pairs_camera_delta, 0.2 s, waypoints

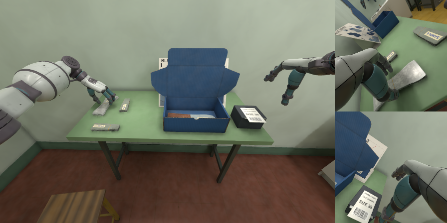R 461 -97 541, 1 61 79, 4 -79 61, 119, tips 21 -14 152, 30 130 154, 6 130 154. L -397 -63 807, 4 69 72, -100 -3 8, 59, tips 21 -19 153, 30 -98 155, 6 -97 155. Base. Head 2 37. Camera 1253, 0 -80 -60

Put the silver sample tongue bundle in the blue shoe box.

R: position x=+0 y=+0 z=+0 thumb thumb_x=+0 thumb_y=+0 thumb_z=+0 index index_x=+0 index_y=+0 index_z=+0 middle middle_x=+0 middle_y=+0 middle_z=+0 | L: position x=-1 y=+5 z=+4 rotation rx=+0.0 ry=+0.4 rz=+0.3 grip=-1 thumb thumb_x=+0 thumb_y=+0 thumb_z=+0 index index_x=-1 index_y=+0 index_z=+0 middle middle_x=+0 middle_y=-1 middle_z=+0 | base forward=+0 left=+0 turn_left=+0.0
